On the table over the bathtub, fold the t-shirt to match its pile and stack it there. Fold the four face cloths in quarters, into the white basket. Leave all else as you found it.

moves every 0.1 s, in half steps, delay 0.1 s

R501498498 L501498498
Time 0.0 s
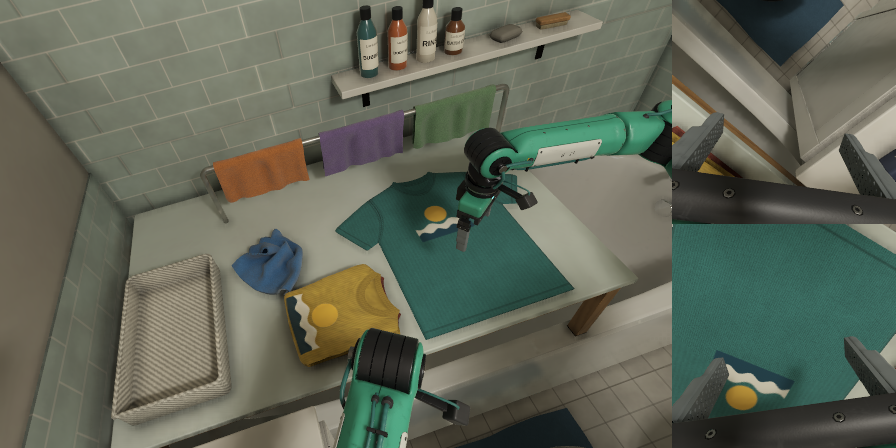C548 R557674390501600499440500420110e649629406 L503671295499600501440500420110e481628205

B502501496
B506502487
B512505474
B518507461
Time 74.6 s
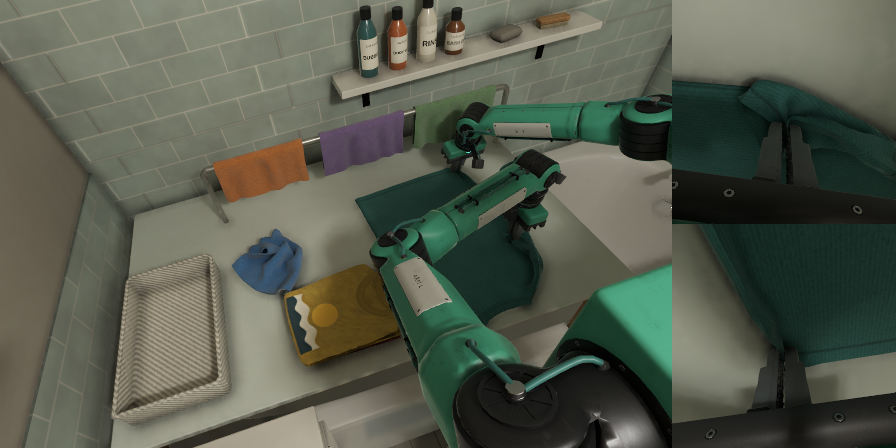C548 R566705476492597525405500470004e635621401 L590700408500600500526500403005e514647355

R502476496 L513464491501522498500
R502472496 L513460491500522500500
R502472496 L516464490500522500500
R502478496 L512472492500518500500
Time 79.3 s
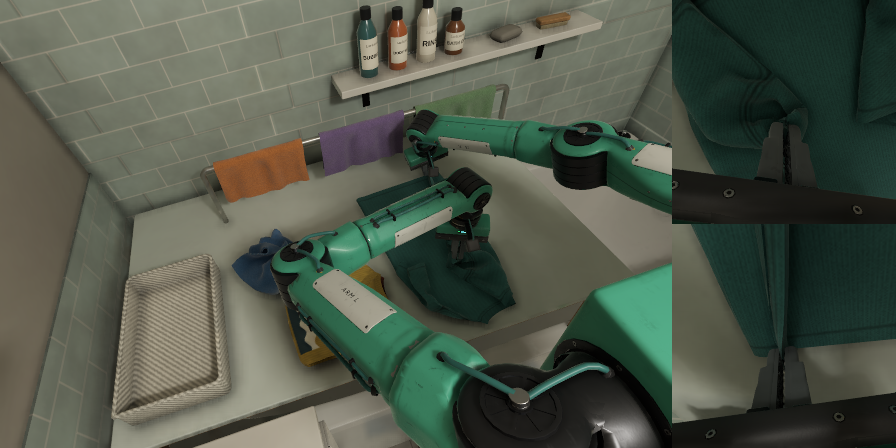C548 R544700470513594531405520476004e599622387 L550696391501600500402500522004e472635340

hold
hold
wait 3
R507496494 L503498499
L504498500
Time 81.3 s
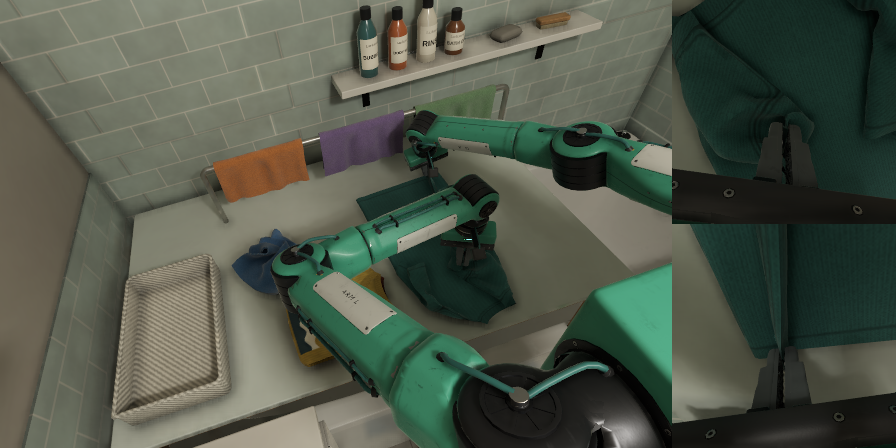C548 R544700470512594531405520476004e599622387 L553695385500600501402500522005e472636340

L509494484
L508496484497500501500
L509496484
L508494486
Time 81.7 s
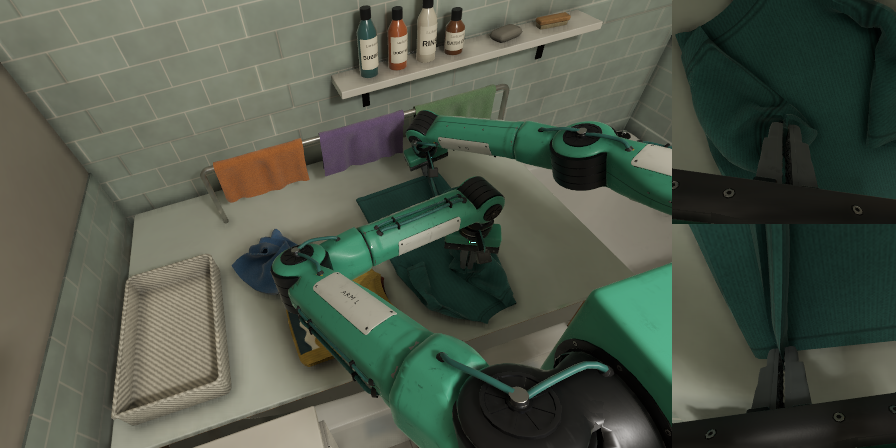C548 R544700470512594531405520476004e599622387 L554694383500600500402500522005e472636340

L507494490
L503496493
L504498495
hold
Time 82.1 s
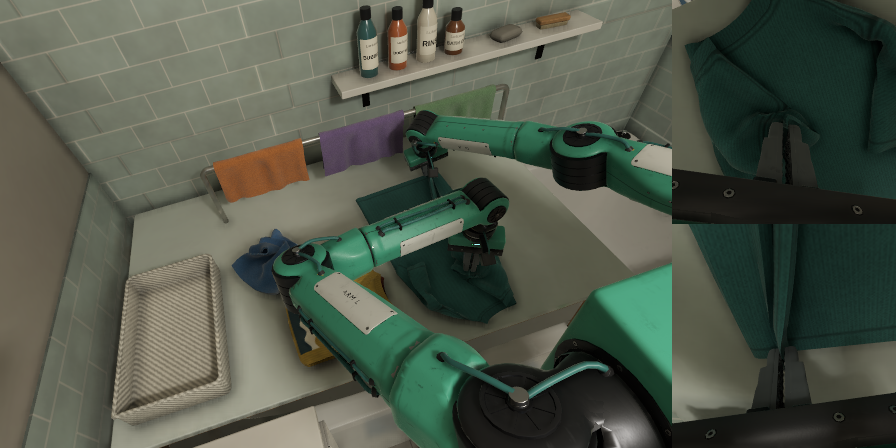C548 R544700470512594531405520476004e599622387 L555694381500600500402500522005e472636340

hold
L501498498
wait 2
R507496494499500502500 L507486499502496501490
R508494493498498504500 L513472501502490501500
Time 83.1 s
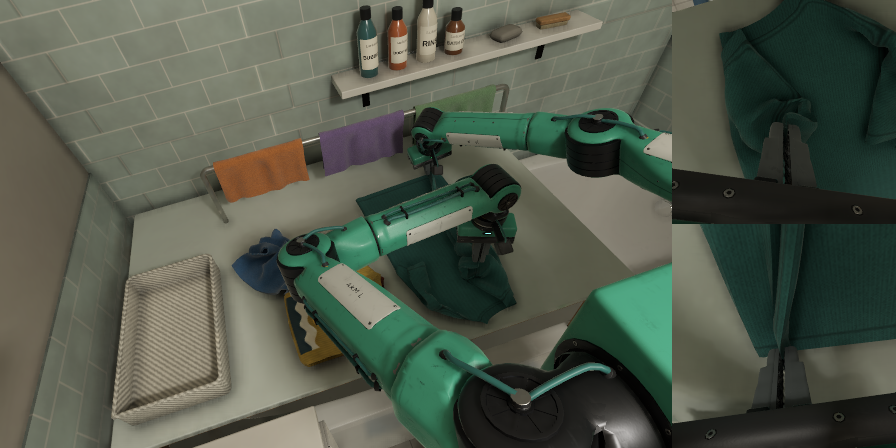C548 R546699470508595529405516474004e608619393 L561683382500600500400500508004e476632345

R512484499 L532452506500476500500
R512482497498500504500 L534450507502476501500
R516484499498498504500 L535454505500478500500
R517482501497498505500 L539456507500478500500
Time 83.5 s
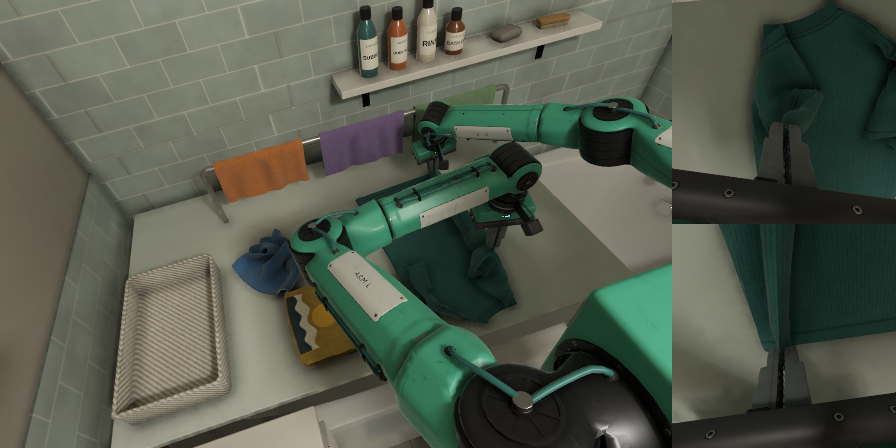C548 R549695470505596528404512473004e614616396 L569672384500600500401500489004e482629350

R518484504499498506500 L542462508500476500500
R519486502499498506500 L546466510500472500500
R519492502497498505500 L551480513500472500500
R521494503497500505500 L554490516502472501500
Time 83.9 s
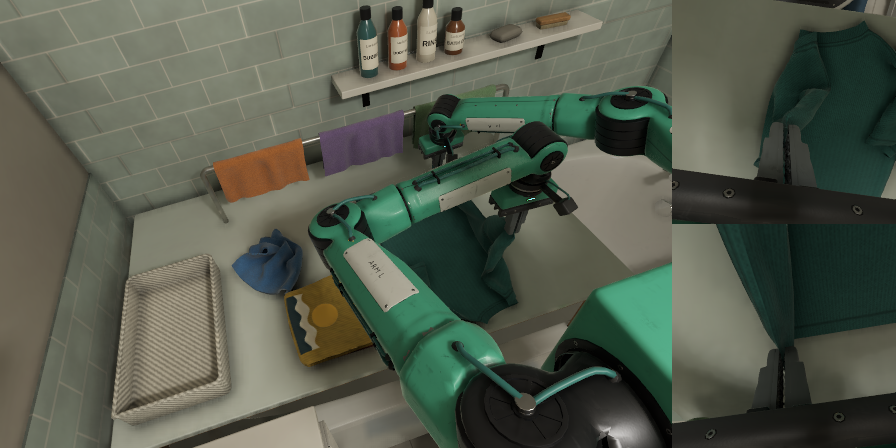C548 R552693471500596527404508472004e622614399 L578667386500600500404500472004e492627355

R521498503497500505500 L554496516502474501500
R521498503499498506500 L554498516500474500500
R521498503500498504500 L555502514500476500500
R521496503498498504500 L555504514501478498500
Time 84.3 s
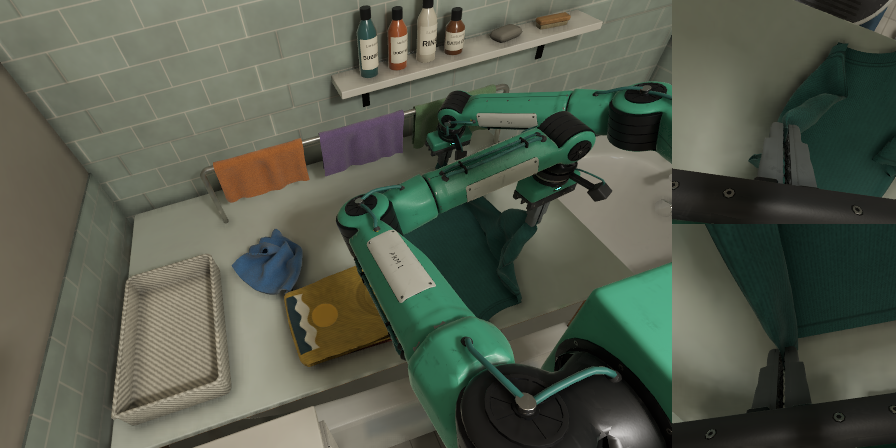C548 R556693473496597526404504471004e628614401 L590667390500600500411500454004e504628360

R519496502497498505500 L554506516501478498500
R517498501 L552506517502478501500e551498513
R514498502498500504500 L542506510502484501500e540496509
R511498501 L528504506501490498500
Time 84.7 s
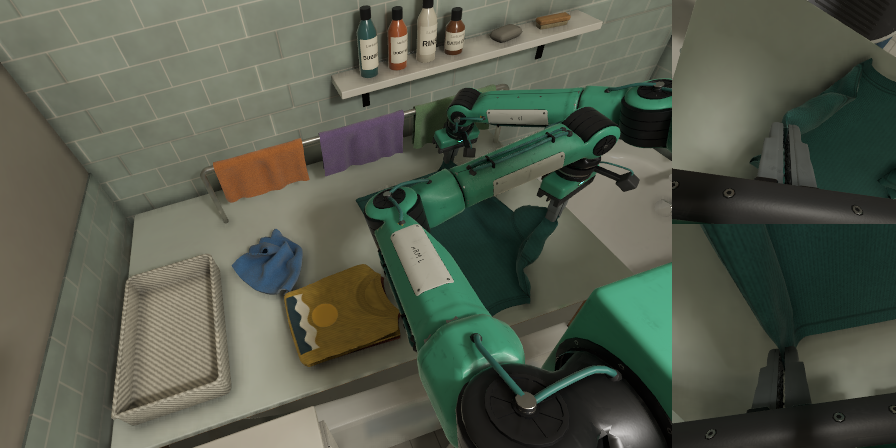C548 R560693474493597524404501470004e633614401 L601668394499600500419500441004e515628362

L513502501
R499498497502498501500
hold
R502496496500500500500
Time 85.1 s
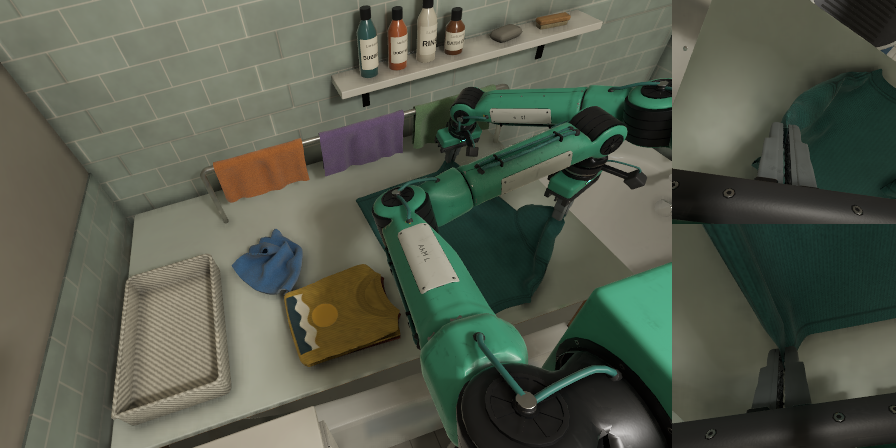C548 R561693474492597525405500470004e634614402 L603669394500600500420501440004e516629362

hold
hold
hold
L497498497
L495498496
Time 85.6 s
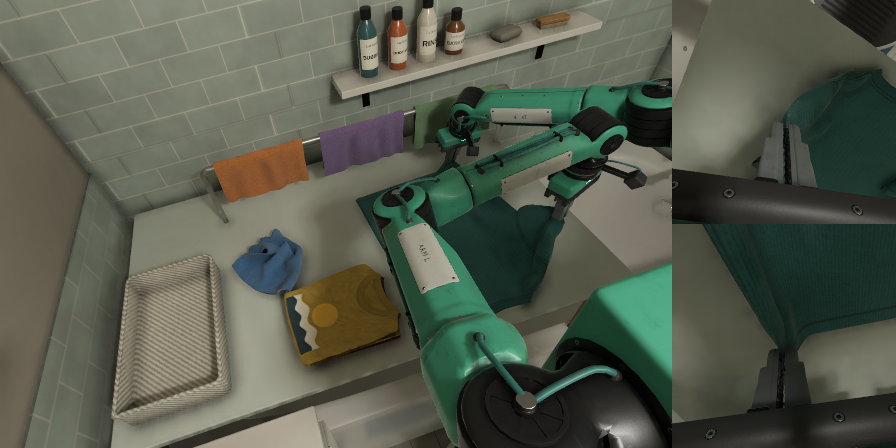C548 R561693474492597524405500470004e634614402 L603669394500600500420501440004e516629362

hold
hold
hold
R495496496 L487492494500504500500
R493496497501502498500 L476488489500512500500
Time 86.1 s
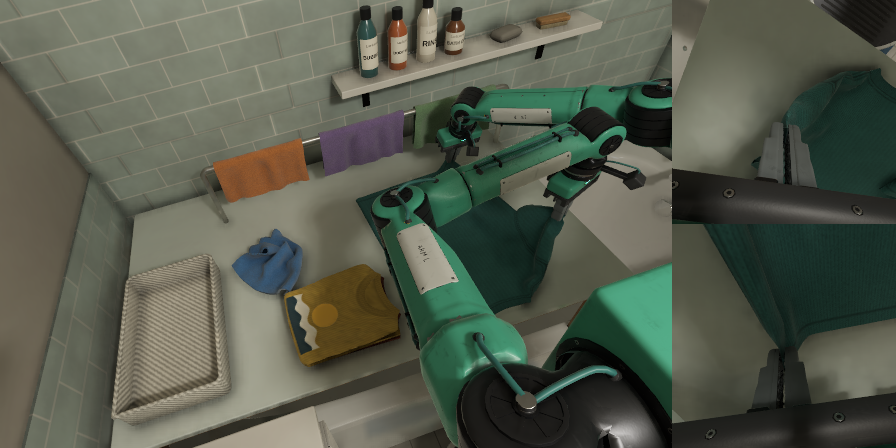C548 R561693474492597524405500470004e634614402 L602668394500600500420500441004e515628362

R489494495503502495500 L464484483500520500500
R485494493503502495500 L455482477499526502500
R484494492503502495500 L450484475499530502500
R485494493503500495500 L451488477500530500500
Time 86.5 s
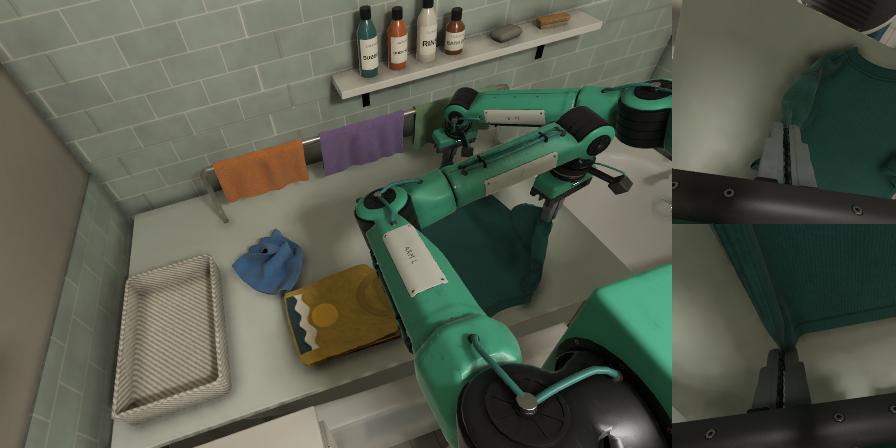C548 R557692473497597526404504472004e629614401 L591665389500600500409500459004e506627361

R485496493503500495500 L451494477500530500500
R487496494503502495500 L451498477498528499500
R488498492503502495500 L451504477498526499500
R488500492503502495500 L450510479500522500500e450498479
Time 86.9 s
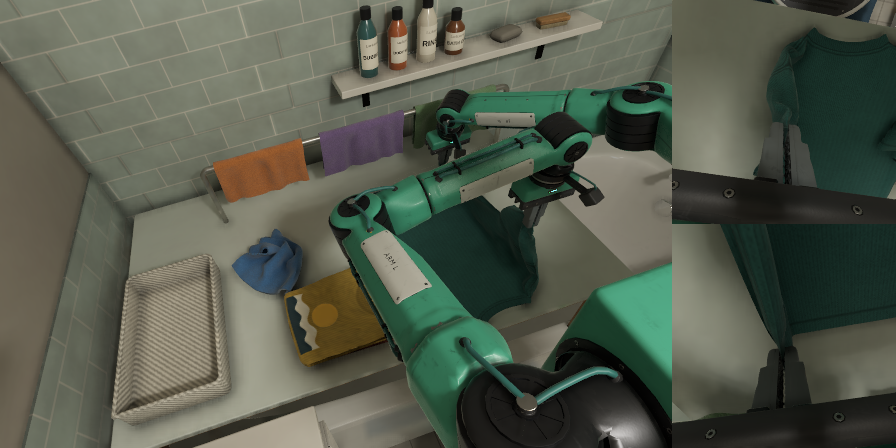C548 R555692473500596527404508472004e624614399 L582665386500600500403500476004e495627357

R488502492 L453516478499522502500
R488502492502500496500 L455518479499522502500
R492502494503502495500 L456522482500522500500
R491502491503502495500 L456524482500522500500
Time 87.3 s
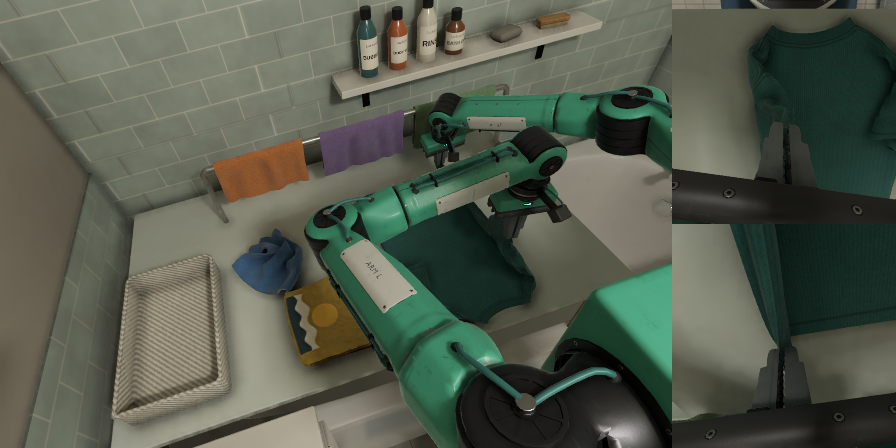C548 R552693472505596528404512474004e619615398 L570670382500600500400500495004e485628352

R490502493503502495500 L457528483500520500500
R492504494503502495500 L461530484500518500500
R492504494 L465536486500516500500
R494504495502500496500 L468540488500514500500
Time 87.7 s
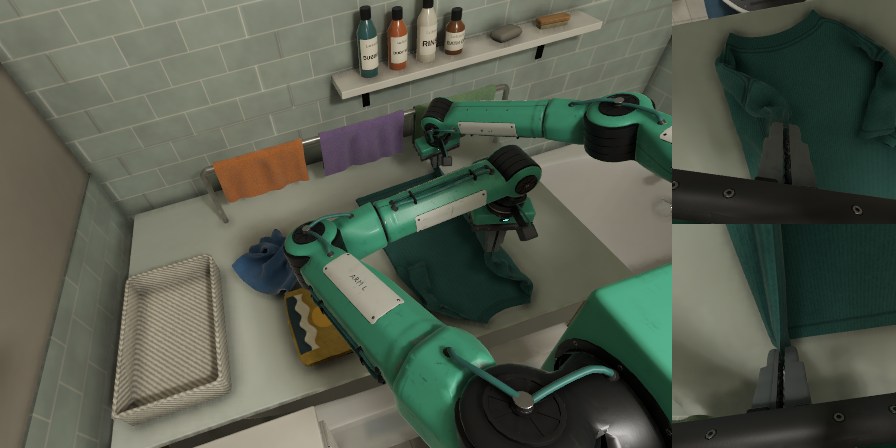C548 R550695471508595529404516475004e614616396 L561678379500600500400500508004e477630346

R494506493503500495500 L473542487500512500500
R494506493503502495500 L475542488500512500500
R494506493502502496500 L475544488500512500500
R498510495502502496500 L476546491500510500500
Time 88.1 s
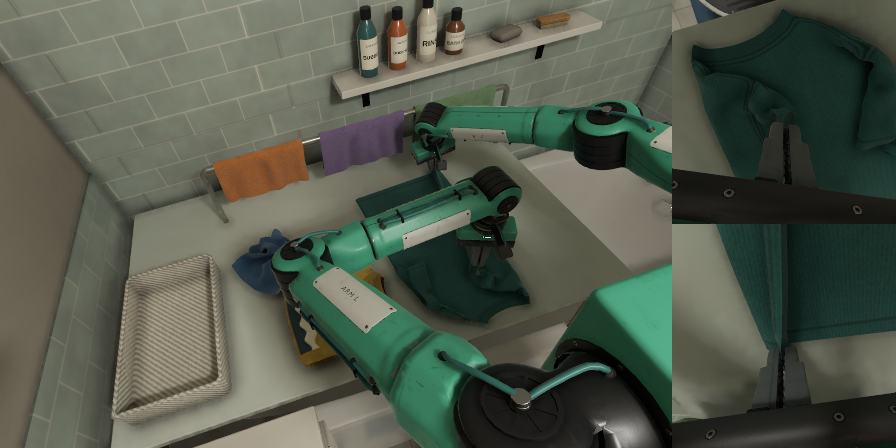C548 R548696471511595530405519476004e608618393 L556686377500600500401500516004e471634340

R498514495 L481548493500508500500
R498516495501500498500 L484546492502508501500e490512484
R500512496 L489536495e493506490
R503508495 L493524497500502500500
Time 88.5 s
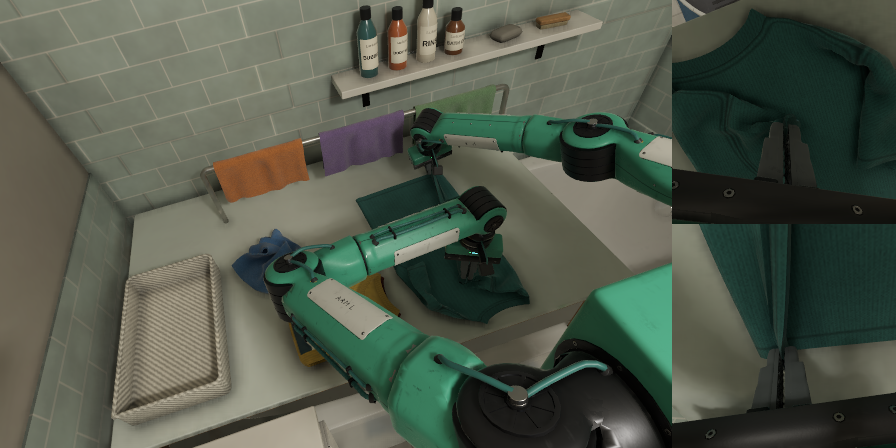C548 R547700471513594530405520476004e603622389 L552696376500600501402500521004e469637336

R503502495 L499512497
hold
hold
R507496494
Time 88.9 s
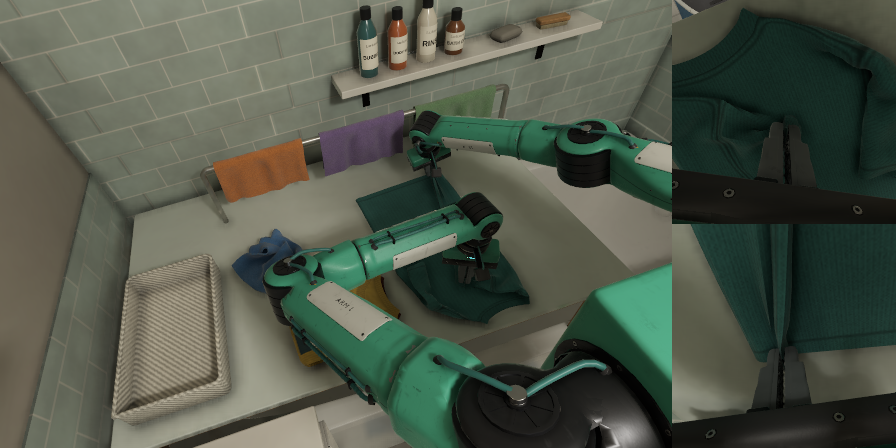C548 R546701471513594530405520476004e601622388 L552698376500600500402500521004e469638336

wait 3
L501498498
hold
L503498499
hold
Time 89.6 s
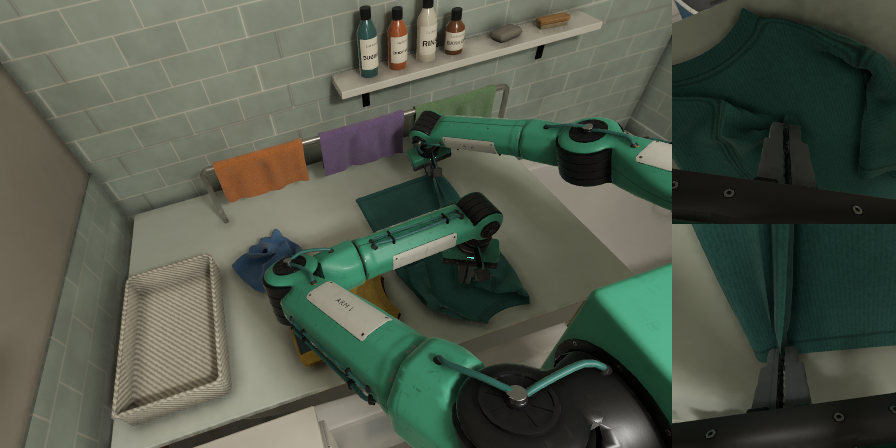C548 R547701470513594531405520476004e602622389 L552698376500600500402500521004e469638336

hold
R504498495500500500519 L503498499500502500521
hold
R503496493
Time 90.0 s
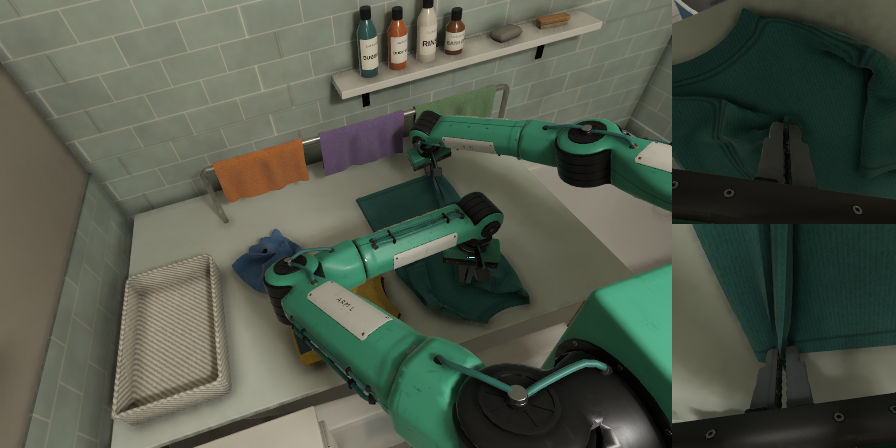C548 R547701471513594530405520476023e601623388 L552698376500600500402500522004e469638336

hold
hold
hold
hold
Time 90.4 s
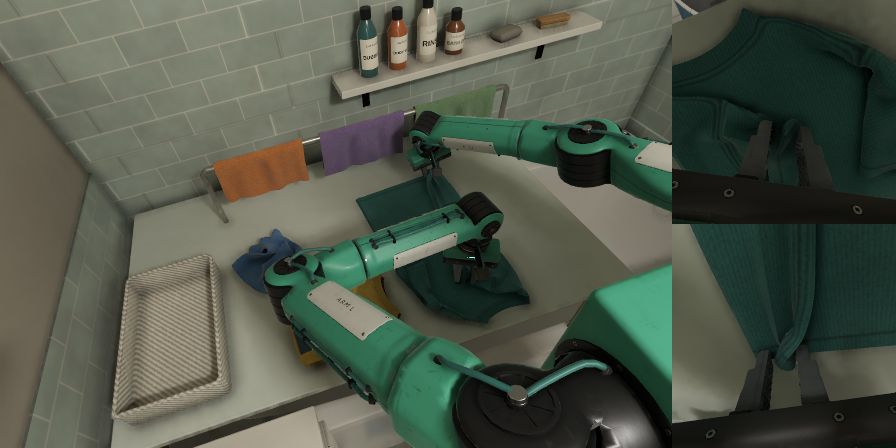C548 R546701470513594530405521476023e602622388 L552698376500600500402500522025e469638336

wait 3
R500488491 L486500498
R493476486499500502503 L467500496500498500503
R496462480497498505500 L448496494502494501500
R502454477494498508503 L435490492504488500504
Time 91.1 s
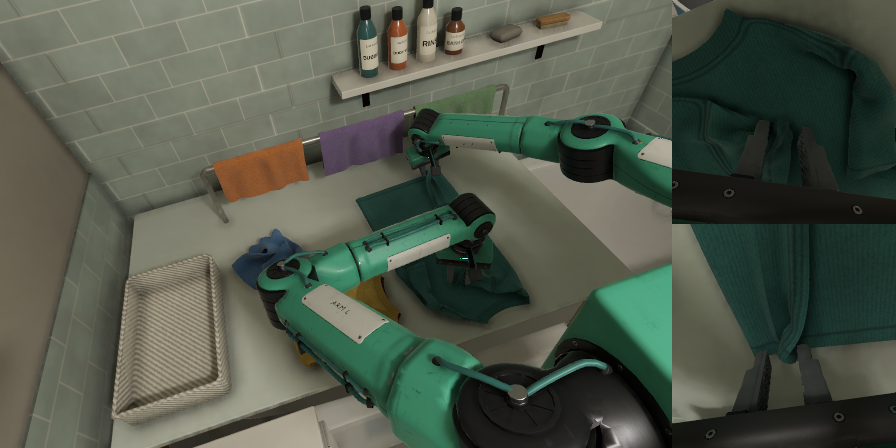C548 R545697469511595530405519475026e606619392 L545698376500600500402500520028e464637332

R511450476491498511500 L434480494506484501500
R515450472490496513503 L439468494506482501504
R522452471491496511500 L445456495506484501500
R525454470491498511503 L452448495504484500503
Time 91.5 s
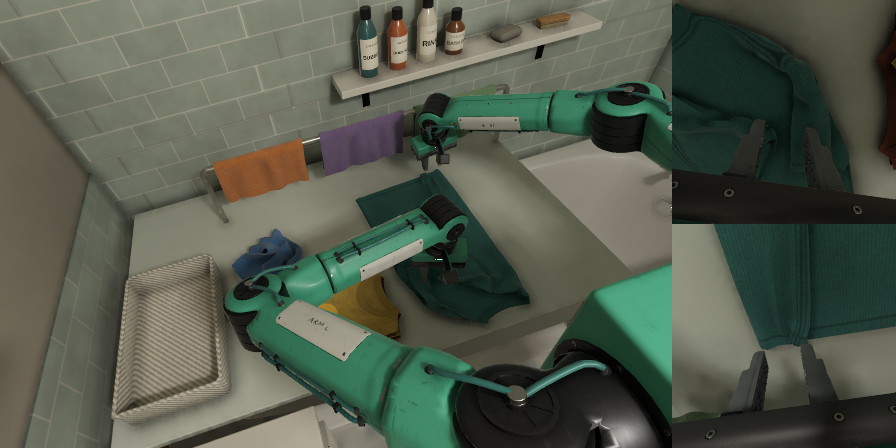C548 R547687463503597524404510472032e622610399 L531692375500600505400499508036e454632322

R528458469489498510500 L458442496504484500500
R531462470489496510500 L464440497504486500500e475464478
R528468478494498508500 L476450495503490499500
R523478484496500505500 L486464498502492501500
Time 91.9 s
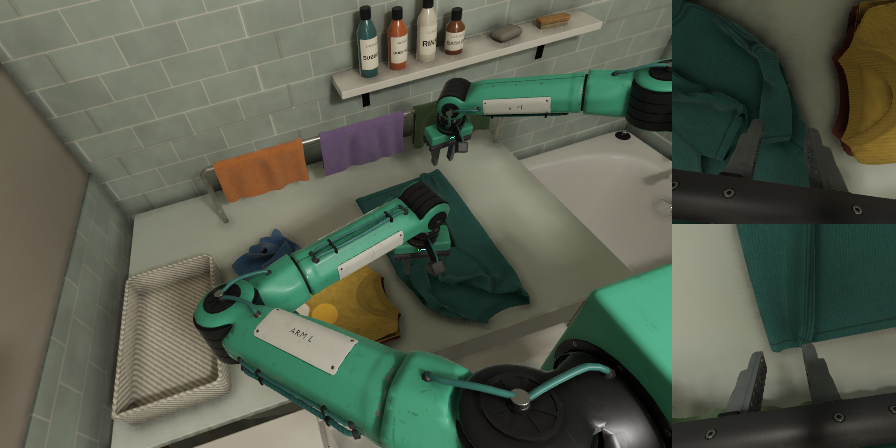C548 R553679458495598518404501471035e636604403 L523680374500600508400500497039e448626316

R511490490 L494482499
L498494499
hold
hold
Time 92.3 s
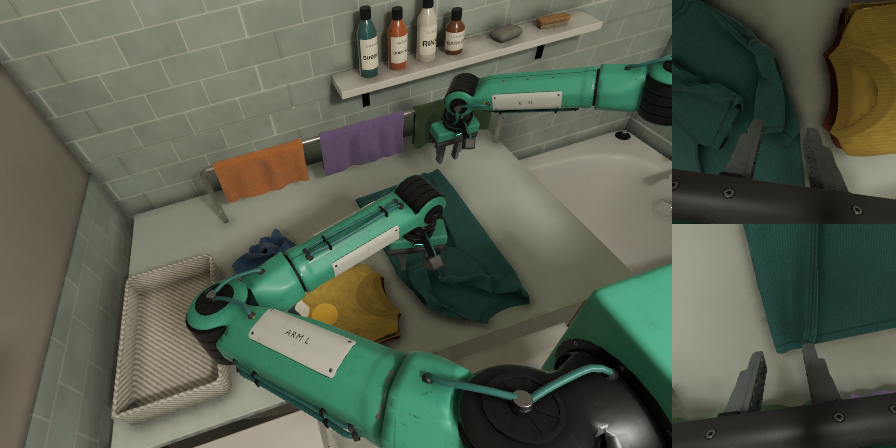C548 R554678457495598517404500471035e638604403 L522678374499600508400500495039e447625315

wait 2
R504498500
R506500501
hold
L503498497
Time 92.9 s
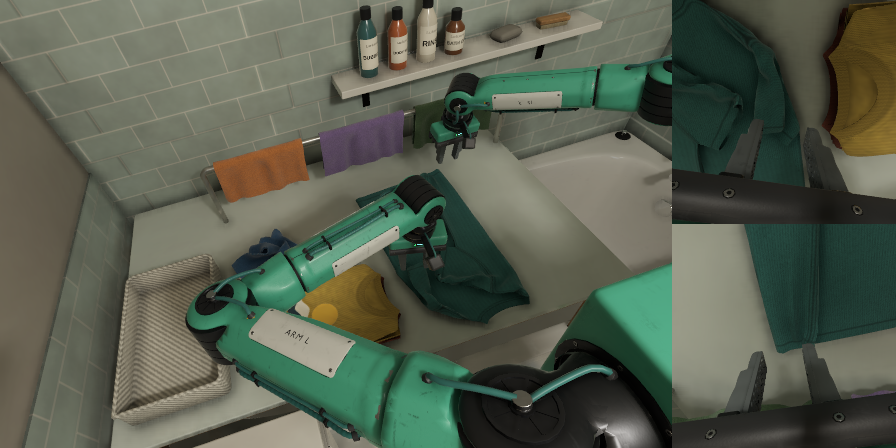C548 R555678457495598517404500471035e638604403 L522678374499600508400500496039e447625315

hold
hold
R509494476 L485496509502498501500
R517492448497500501500 L467492520503496499500
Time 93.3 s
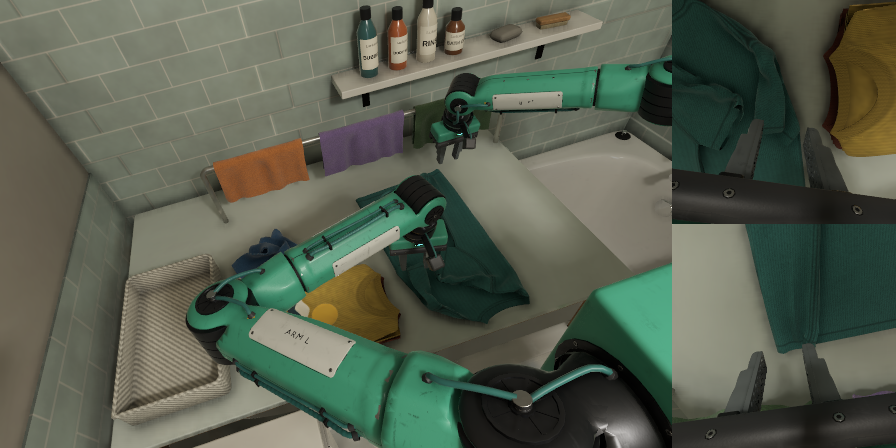C548 R555678457495598517404500471035e640603403 L522678374499600508400500496039e447624315

R526490424496500500500 L449490529504492500500
R532490407496498498500 L438490540506490501500
R533492399495498497500 L435490550506490501500
R533494399494500499500e544482500 L436492559506490501500
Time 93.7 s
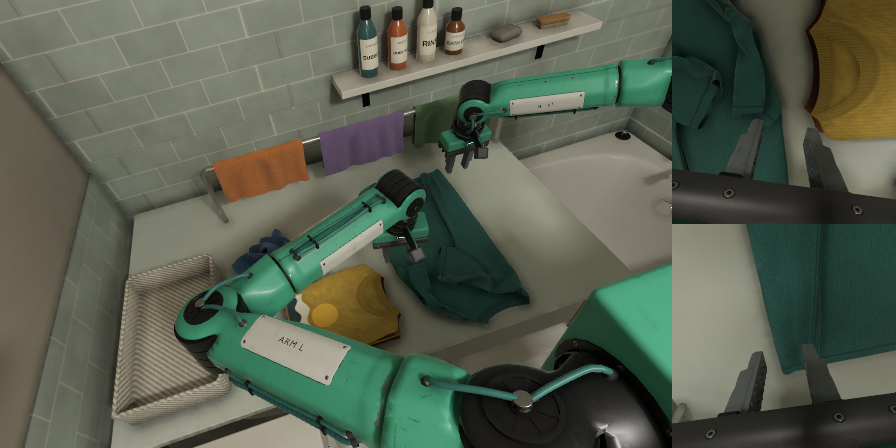C548 R560676440495599515405500470035e652600404 L510676382499599512401500490039e444622310

R532496400492500498500e540484499 L438494568505488503500
R530496401493500497500 L443496577506488501500e508490521
R524500410493500497500 L455498587508488502500
R511500419492500498503 L467500595507490503503
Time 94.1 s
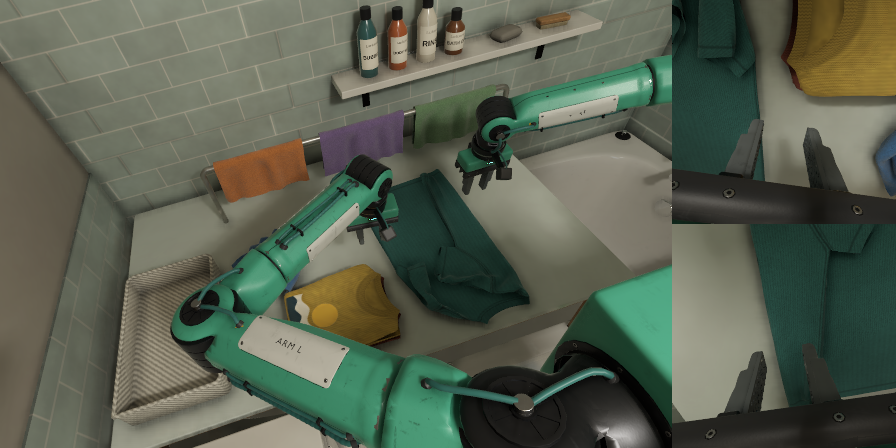C548 R566675418497599510405500470035e659597404 L497675398498599516402501481039e445621314

R490506425492500498500 L481506599507492503500
R467510428495500497500 L488512602507494503500
R447514427495500497500 L493518602506496501500
R434516428495500497500 L496520599506496501500e556508570
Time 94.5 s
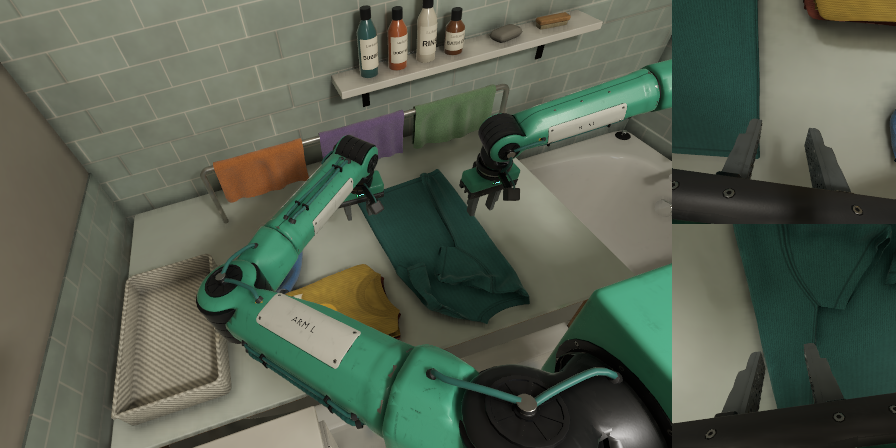C548 R562677403498600506405500470038e651599404 L493677420495598520403500475042e455623327

R425518433495500497500 L501524593507494503500e560506570
R422520440496500500500 L506526588507494503500
R417524446496500500503 L508530578507496503500
R415530454496500500500 L508538565505496503500
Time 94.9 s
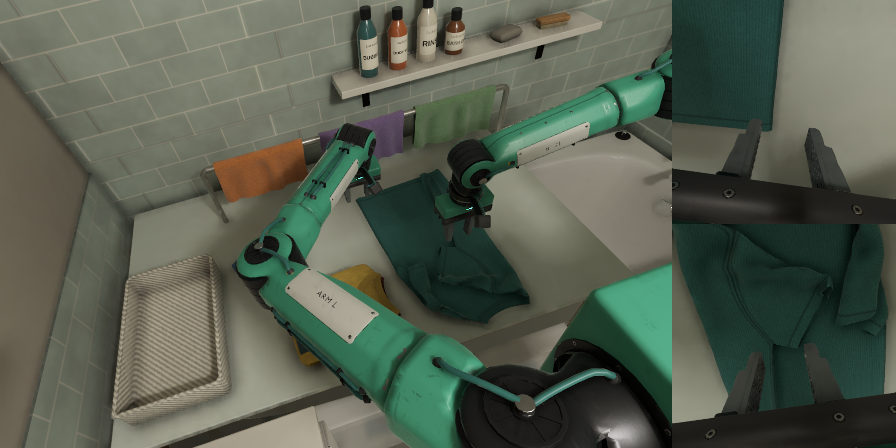C548 R545681389499600502405500470038e632603402 L492683440494597523404501472042e467625340

R416540463 L505550551
R422548473 L507556538
R440542481 L508548521502500501500
R461530489 L507534510
